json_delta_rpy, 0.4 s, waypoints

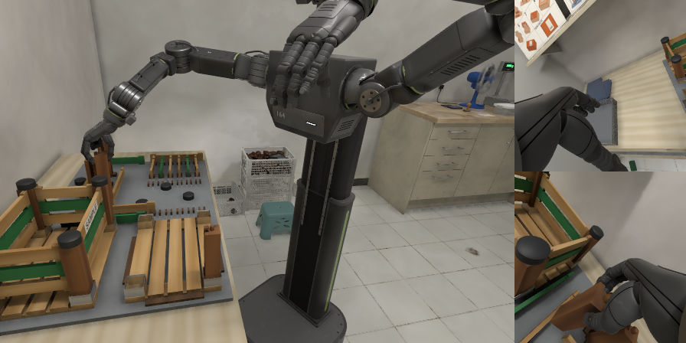R 575 -362 203, 0 -1 -100, 96 -27 1, 29, tips 13 17 104, 20 59 105, 5 59 105, -8 34 48, -18 34 43. L 490 287 500, 0 0 -100, -100 0 0, 81, tips 13 10 103, 18 -89 104, 3 -90 105, -11 -90 102, -24 -88 86. Base. Camera 813 531 570, -65 -64 -42, -72 69 7

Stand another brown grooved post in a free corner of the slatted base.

{"right": {"position": {"x": -75.8, "y": 92.0, "z": 7.3}, "rotation": {"roll": 0.5, "pitch": 0.4, "yaw": 29.0}, "grip": 0.18, "thumb": {"thumb_x": 1.1, "thumb_y": 15.0, "thumb_z": -3.0}, "index": {"index_x": -1.5, "index_y": -7.2, "index_z": -1.0}, "middle": {"middle_x": -0.3, "middle_y": -7.4, "middle_z": -2.2}, "ring": {"ring_x": -0.1, "ring_y": 0.1, "ring_z": -0.3}, "little": {"little_x": 0.3, "little_y": 0.0, "little_z": 0.0}}, "left": {"position": {"x": 0.5, "y": 0.1, "z": -0.5}}, "base": {"forward": 0.1, "left": -0.1, "turn_left": 0.0}}
